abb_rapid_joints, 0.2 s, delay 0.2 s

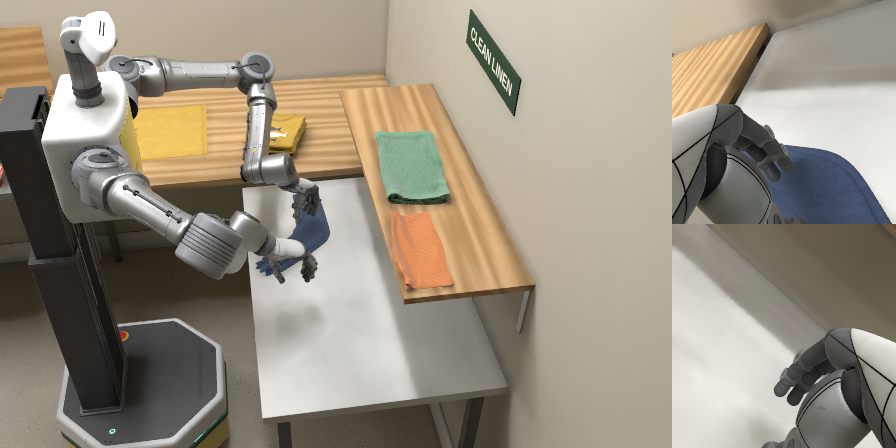R joints 84 73 -128 137 2 -55 115, 503 -234 887, 5 1 -100, 98 17 5, 44, tips 14 20 134, 24 81 136, 7 81 135, -11 81 132. L joints 76 33 -97 114 53 -95 149, 568 61 839, -7 -8 -99, -69 -71 11, 44, tips 14 -21 134, 25 -81 135, 6 -81 135, -11 -81 131. Torso joints 729. Base. Camera 411 -1580 2194, 11 76 -64, 99 -15 0
T_ROB_R: MoveAbsJ [83.7,73.3,-127.7,137.5,1.6,-54.6,114.8], vmax, fine, tool0;
T_ROB_R: g_MoveTo 44.2;
T_ROB_R: Set_thumb [13.6,20.4,134.2];
T_ROB_R: Set_index [24.4,80.8,135.7];
T_ROB_R: Set_middle [6.5,80.7,134.9];
T_ROB_R: Set_ring [-11.2,81.3,131.6];
T_ROB_L: MoveAbsJ [76.3,33.5,-97.1,114.4,53.1,-94.7,149.0], vmax, fine, tool0;
T_ROB_L: g_MoveTo 43.9;
T_ROB_L: Set_thumb [13.7,-20.7,134.1];
T_ROB_L: Set_index [24.6,-80.6,135.2];
T_ROB_L: Set_middle [6.3,-80.9,135.0];
T_ROB_L: Set_ring [-11.3,-81.3,131.4];
Set_torso [729.0];
Set_base [0.0,0.0,0.0];

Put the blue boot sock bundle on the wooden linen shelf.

T_ROB_R: MoveAbsJ [84.4,77.7,-128.4,134.5,-0.6,-44.4,109.7], vmax, fine, tool0;
T_ROB_R: g_MoveTo 44.5;
T_ROB_R: Set_thumb [13.4,19.8,133.8];
T_ROB_R: Set_index [24.8,81.1,135.5];
T_ROB_R: Set_ring [-11.2,81.3,131.7];
T_ROB_L: MoveAbsJ [75.4,28.4,-93.5,109.0,59.3,-98.0,155.4], vmax, fine, tool0;
T_ROB_L: g_MoveTo 44.4;
T_ROB_L: Set_thumb [13.8,-20.2,134.3];
T_ROB_L: Set_index [24.8,-81.1,135.1];
T_ROB_L: Set_middle [6.3,-81.1,135.0];
T_ROB_L: Set_ring [-11.3,-80.6,131.4];
Set_torso [729.8];
Set_base [0.0,-0.1,0.0];
